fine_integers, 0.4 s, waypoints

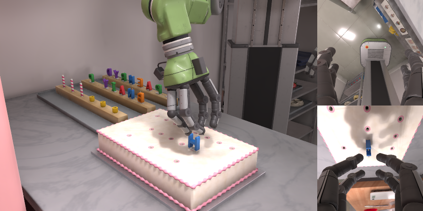R 688 -322 131, 20 28 -94, -71 70 6, 23, tips 18 -20 147, 18 20 147, -18 19 147, -18 -19 147. L 379 87 159, 0 0 -100, 0 -100 0, 126, tips 18 74 147, 18 -74 147, -18 -74 147, -18 74 147. Base. Camera 1308 -377 414, -93 -5 -36, -4 100 -1
68765,-32213,13077,-10794,26135,2676,2344,1842,-1974,14669,1842,1970,14689,-1842,1874,14661,-1842,-1875,14662,37858,8667,15899,-31402,-1,29,12610,1842,7401,14657,1842,-7408,14653,-1842,-7408,14653,-1842,7408,14653,0,0,0

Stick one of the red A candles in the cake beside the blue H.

55349,-38797,13979,-10907,26547,2223,2335,1843,-2059,14627,1842,1959,14693,-1842,1891,14682,-1842,-1892,14683,37790,8660,15945,-31411,8,-1,12610,1842,7401,14657,1842,-7408,14653,-1842,-7408,14653,-1842,7408,14653,15,8,5
